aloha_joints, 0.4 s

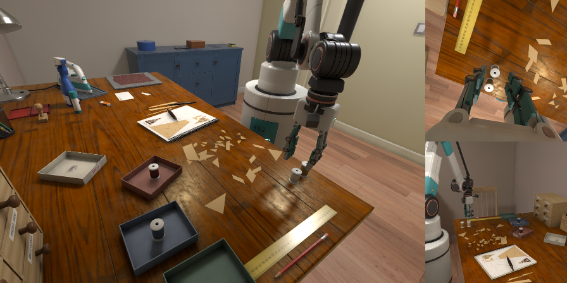R joints -22 25 152 0 89 39, 460 177 97, 1 0 -100, -29 -96 0, 52. Torso joints 65. Camera 990 155 425, -76 -36 -53, -45 89 5
[-0.392, 0.444, 2.649, -0.006, 1.562, 0.687, 0.43, 0.065]

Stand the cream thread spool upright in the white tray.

[-0.399, 0.462, 2.671, 0.001, 1.566, 0.694, 0.43, 0.065]
